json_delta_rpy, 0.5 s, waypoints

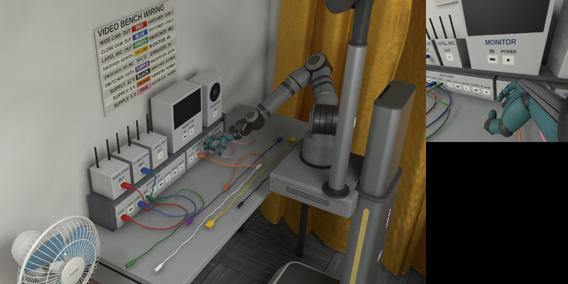R 456 120 95, 3 72 -69, 100 -5 0, 11, tips 15 23 91, 14 57 91, 6 37 62. Base. Camera -453 1535 1174, 46 -72 -52, -84 -54 0

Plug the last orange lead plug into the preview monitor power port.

{"arm": {"position": {"x": -87.0, "y": 4.4, "z": -44.6}, "rotation": {"roll": -8.1, "pitch": 0.2, "yaw": 14.3}, "thumb": {"thumb_x": 0.1, "thumb_y": 0.0, "thumb_z": 0.0}, "index": {"index_x": -0.2, "index_y": 0.1, "index_z": -0.4}, "middle": {"middle_x": 0.0, "middle_y": 0.1, "middle_z": -0.2}}}
